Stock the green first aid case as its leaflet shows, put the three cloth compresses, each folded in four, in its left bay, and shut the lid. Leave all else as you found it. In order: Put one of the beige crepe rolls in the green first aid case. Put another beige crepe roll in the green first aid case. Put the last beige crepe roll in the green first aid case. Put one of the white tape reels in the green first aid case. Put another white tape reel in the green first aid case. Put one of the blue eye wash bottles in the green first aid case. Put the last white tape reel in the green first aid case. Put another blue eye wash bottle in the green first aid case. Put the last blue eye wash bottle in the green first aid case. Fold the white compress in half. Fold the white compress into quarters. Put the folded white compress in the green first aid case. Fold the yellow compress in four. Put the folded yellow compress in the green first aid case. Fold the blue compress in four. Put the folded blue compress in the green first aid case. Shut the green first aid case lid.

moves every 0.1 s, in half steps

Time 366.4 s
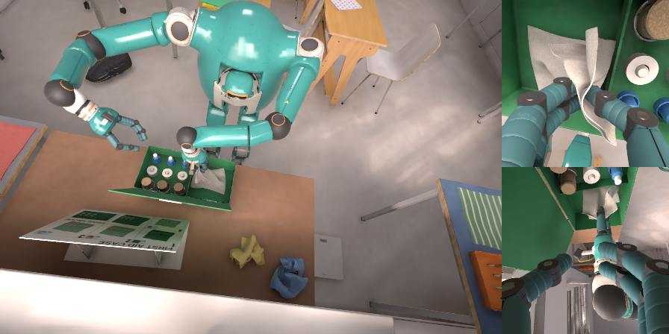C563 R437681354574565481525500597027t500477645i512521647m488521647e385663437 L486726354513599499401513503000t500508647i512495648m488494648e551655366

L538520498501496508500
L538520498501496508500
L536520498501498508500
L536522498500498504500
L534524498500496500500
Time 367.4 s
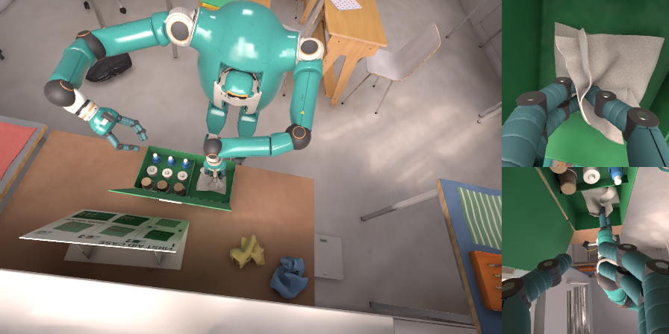C563 R437681354574565481525500597027t500477645i512521647m488521647e385663437 L505740354511599499401511497000t500508647i512495648m488494648e570662363

L518534500499500488500
L514532500499500490500
L510522499499500492500
L508512499
L504506500500500498500
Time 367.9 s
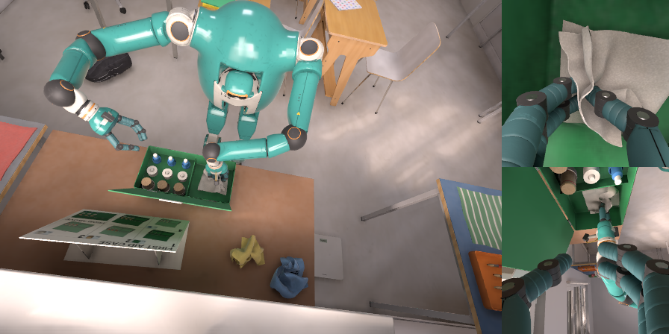C563 R437681354574565481525500597027t500477645i512521647m488521647e385663437 L509747353518598498402518497000t500508647i512495648m488494648e568665364

hold
hold
hold
L500500500500502500500
L500500500500506500500
L500500500502514500500
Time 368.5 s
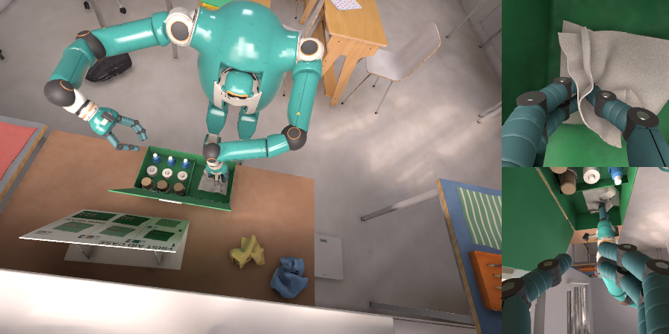C563 R437681354574565481525500597027t500477645i512521647m488521647e385663437 L509747353519598498402519499000t500508647i512495648m488494648e568665364

L502502498504518500500
L502502498504522500500
L502502500504524500500
L500500500504524500500
L502500500504520500500
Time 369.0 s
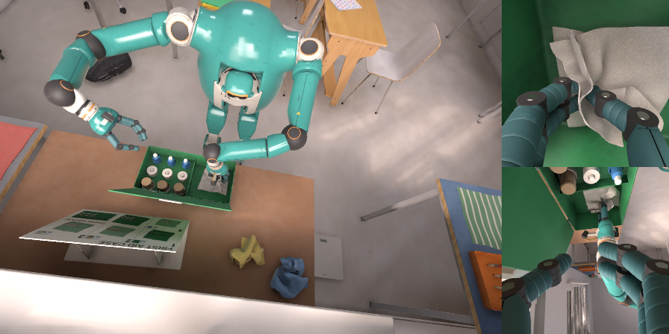C563 R437681354574565481525500597027t500477645i512521647m488521647e385663437 L509747353519598498404519520000t500508647i512495648m488494648e568664364

L502502500504514500500
L502502500502510500500
hold
hold
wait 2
Lt500495497i500504497m500503498
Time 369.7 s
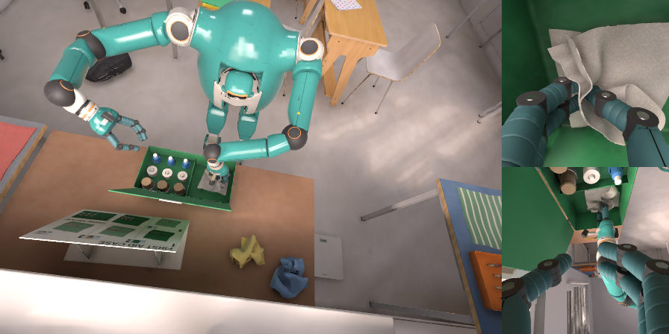C563 R437681354574565481525500597027t500477645i512521647m488521647e385663437 L510748353519598498406519528000t500508647i512495648m488494648e568664364

Lt500504498i500495498m500495499
Lt500510499i500489498m500490499
Lt500512499i500487499m500489499
Lt500509500i500490500m500492500
Lt500504500i500495500
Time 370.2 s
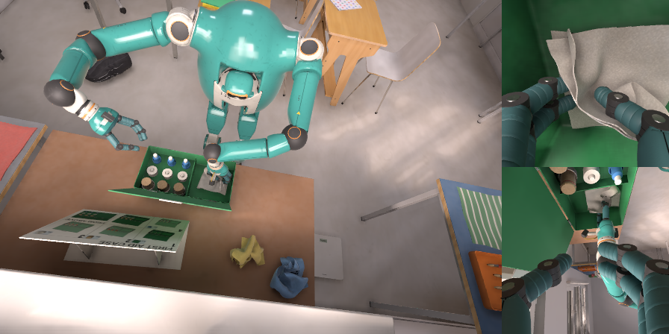C563 R437681354574565481525500597027t500477645i512521647m488521647e385663437 L510748353519598498406519528019t500519645i512483646m488483646e568664364

Li500499500
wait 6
L500496498
L500490498
L502482498
L502474498
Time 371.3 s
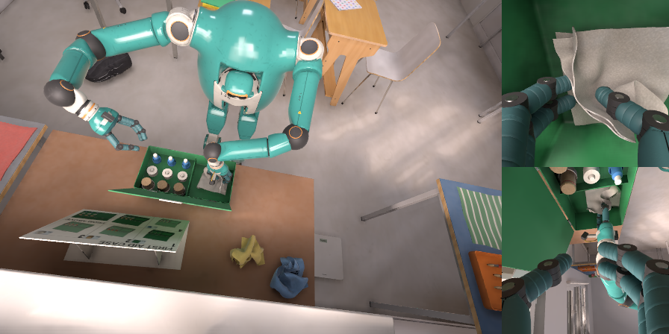C563 R437681354574565481525500597027t500477645i512521647m488521647e385663437 L510745353519598498406519528020t500519645i512482646m488483646e568663363

L500470496
L498468496500500504500
L496466496501500506500
L494466499503500508500
L492468499503500510500
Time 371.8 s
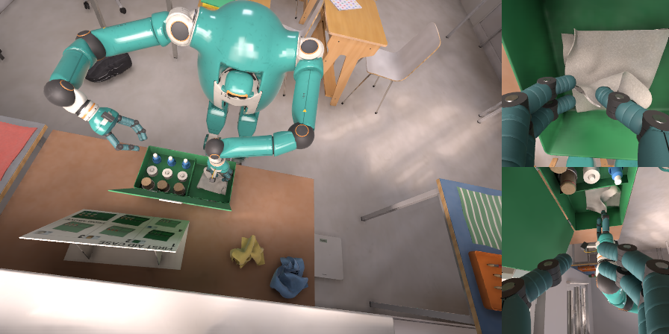C563 R437681354574565481525500597027t500477645i512521647m488521647e385663437 L509736352514599499405513528020t500519645i512482646m488483646e571658362

L490468499501498510500
L486470502501494510500
L484470504501492512500
L482474504501492512500
L484478504501492510500
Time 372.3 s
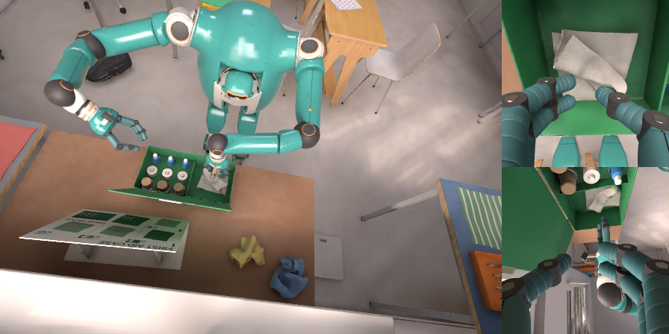C563 R437681354574565481525500597027t500477645i512521647m488521647e385663437 L504728353503600500403503522020t500519645i512482646m488483646e575655361

L488486503501492508500
L492490503
L496496502500498502500
hold
hold
hold
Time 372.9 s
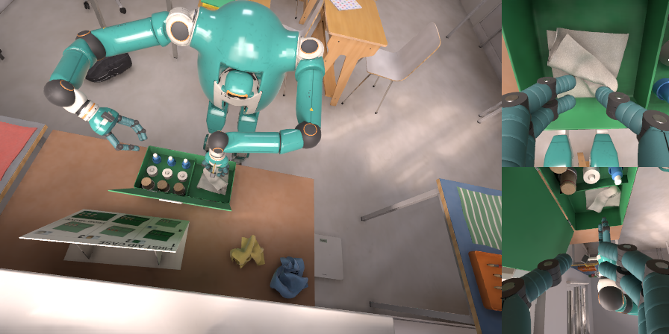C563 R437681354574565481525500597027t500477645i512521647m488521647e385663437 L503726353500600500402500519020t500519645i512482646m488483646e576654361

R506504499502500502500t500498500i500503500m500503500 L506498497500496502500
R516510498506502501500 L512496497500490502500
R530518497513504505500t500498500e502496486 L520492496500482502500
R542524495517506506500e505494475 L527488493502476502500
R549528492519506508500 L535484490502470504500
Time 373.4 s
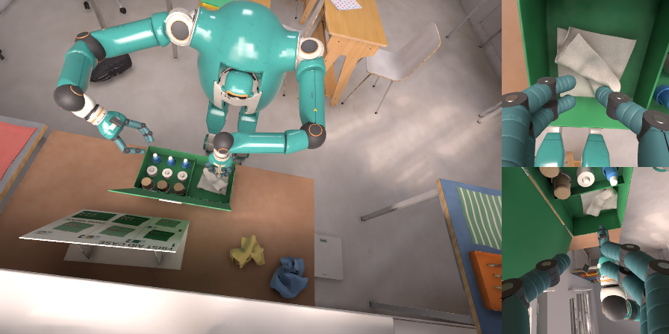C563 R443685353571569485527493596031t500475646i512524647m488524647e386663433 L507724352499600501400499507020t500519645i512482646m488483646e581654360

R555532492521506508500 L537482490503468506500
R555534492521506510500 L537484492502468504500
R556534493521506510500 L539484491502466504500
R556534493521508510500 L539484489502466504500
R555534492523508509500 L537484490502466504500
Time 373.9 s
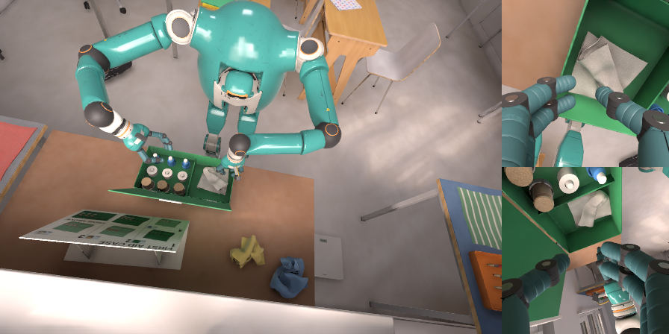C563 R458695352564576496534476591032t500475646i512524647m488524647e391666422 L517720350494600501403494475020t500519645i512482646m488483646e594652361

R555532492523506507500 L537486490502468504500
R555534492521506508500 L539488489502468504500
R556534493521508510500 L539490489504466504500
R556534493521508510500 L539492487506466503500
R553536492519506510500 L539494487506468503500
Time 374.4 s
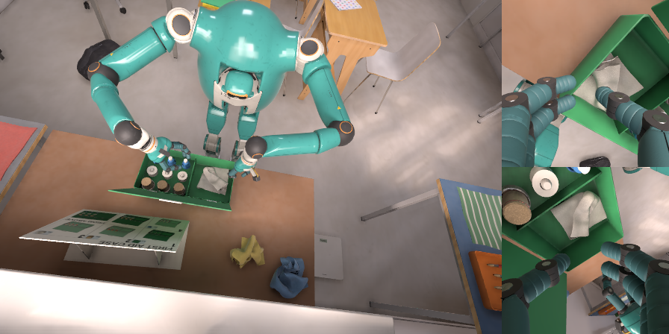C563 R473704350558581509542461582032t500475646i512524647m488524647e401670408 L528716347489599502416492446020t500519645i512482646m488483646e606651364

R551538490517506510500 L539496487504468504500
R551540490516506512500 L537494488504466504500
R549542490516504512500 L539494487506466503500
R547544490514504513500e546506460 L541494487506468501500
R545544491512504515500 L539494487506468501500
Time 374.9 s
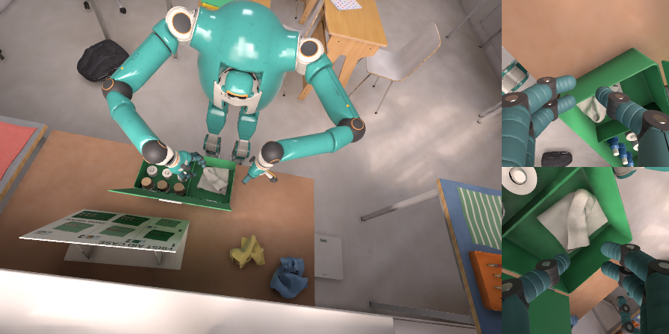C563 R487715348549585519551454573032t500475646i512524647m488524647e413674397 L538715344486599503437493422020t500519645i512482646m488483646e616650369

R545544489512504515500 L537494488506468503500
R547546488512504513500 L539494487504466504500
R547546488510504513500 L539494487504466504500
R545546491510504515500 L539494489504468504500
R543542491512504515500 L537496490504470504500
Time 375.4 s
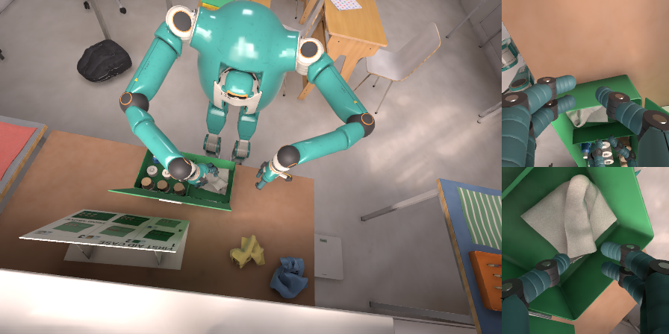C563 R499728345538588527559454566032t500475646i512524647m488524647e429676388 L549713341481598503465496406020t500519645i512482646m488483646e625648374

R539538491510504513500 L533496490504472502500
R527528493507504507500 L523496491504480502500
R516516496504502504500 L513496494502488502500
R506506499
R502502500 L502500500
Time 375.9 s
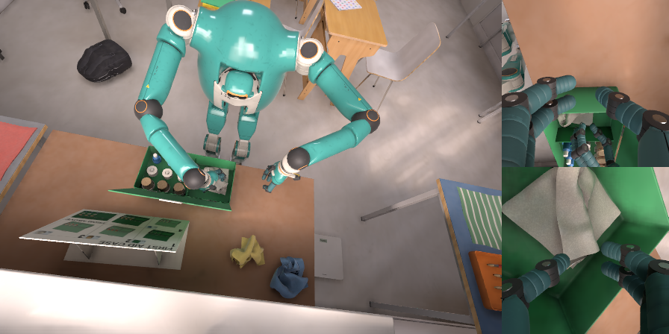C563 R506734344533589532564454561032t500475646i512524647m488524647e440677384 L554712339479598502481498402020t500519645i512482646m488483646e630647377

hold
hold
R500504500
R500508500498500500500
R500514500
R502518498496500500500
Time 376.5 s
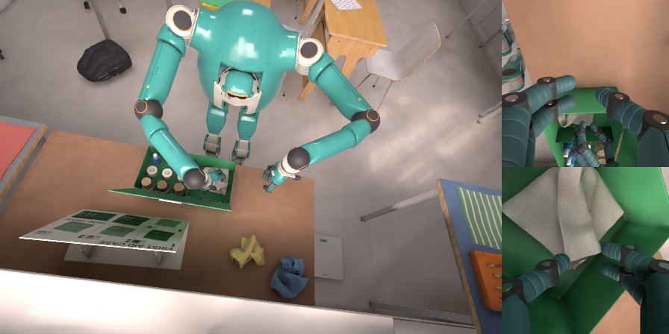C563 R506736344533589531564455562032t500475646i512524647m488524647e440678384 L554712339479598502481498402020t500519645i512482646m488483646e630647377

R502522498496502500500
R502524498496502500500
R502524498496500500500
R502524498496500500500
R502524500
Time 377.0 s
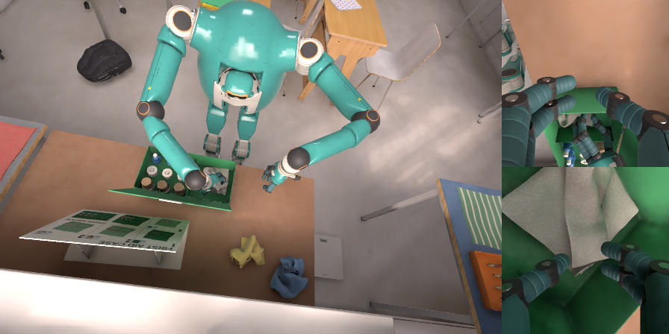C563 R507743343533590527565457563032t500475646i512524647m488524647e441681386 L554712339479598502481498402020t500519645i512482646m488483646e630647377

R502524500498500500500
R504520502
R509514507
R511506511
R514500513
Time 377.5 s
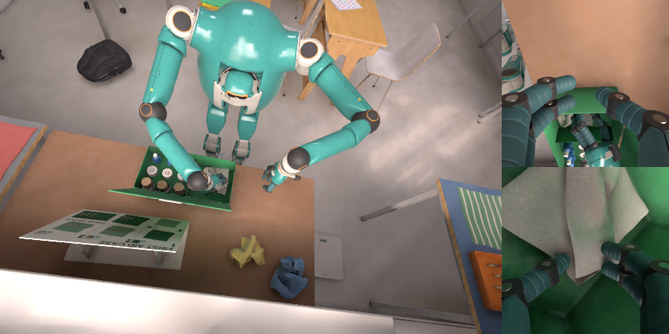C563 R508747344533591527565458563032t500475646i512524647m488524647e442683387 L554712339479598502480498402020t500519645i512482646m488483646e630647377

R511500511
R507500507
hold
hold
hold
Rt500505500i500494500m500494500
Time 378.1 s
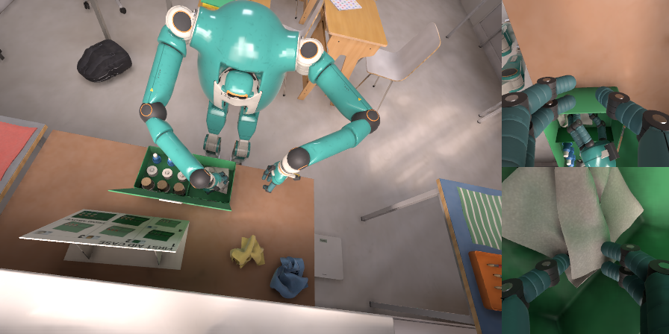C563 R510747346533591527565458563032t500475646i512524647m488524647e442684387 L554712339479598502480498402020t500519645i512482646m488483646e630647377

hold
Rt500505500m500494500
Rt500505500i500494500m500494500
Rt500505500i500494500m500494500
Rt500505500i500494500m500494500
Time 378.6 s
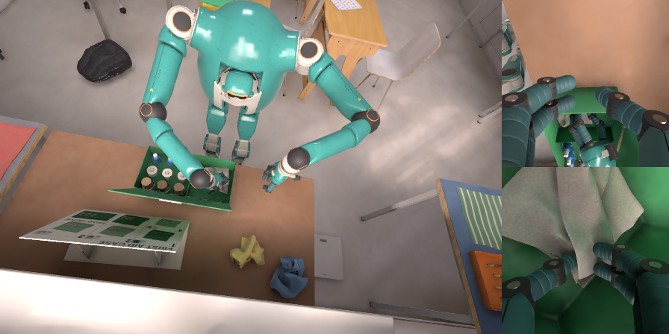C563 R510747346533591527565458563014t500483646i512515647m488515647e442684387 L554712339479598502480498402020t500519645i512482646m488483646e630647377

Rt500505500i500494500m500494500
Rt500505500i500494500m500494500
Rt500505500i500494500m500494500
Rt500505500i500494500m500494500
Rt500505500i500494500m500494500
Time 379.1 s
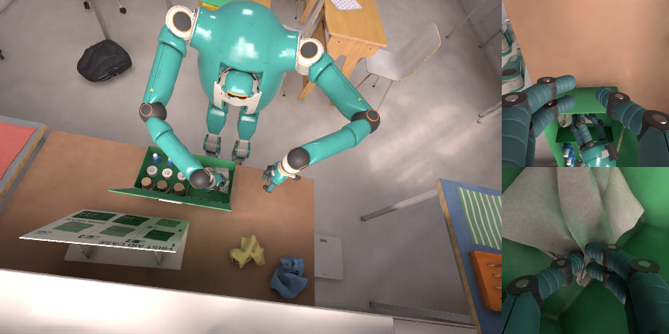C563 R510747346533591527565458563000t500490646i512507647m488507647e442684387 L554712339479598502481498402020t500519645i512482646m488483646e630647377

Rt500505500i500494499m500493499
Rt500506499i500493499
Rt500504498i500496498m500496498
Rt500508497i500493497m500493497
Rt500511495i500491496m500490496
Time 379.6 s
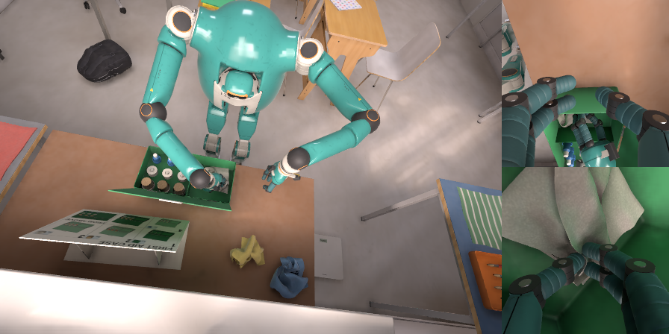C563 R510747346533591527565458563000t500491647i512505648m488505648e442684387 L554712339479598502480498402020t500519645i512482646m488483646e630647377

hold
Rm500491496
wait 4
R502498502500498500500
R502496504500494500500
R505490505502488502500
R505486509502482502500
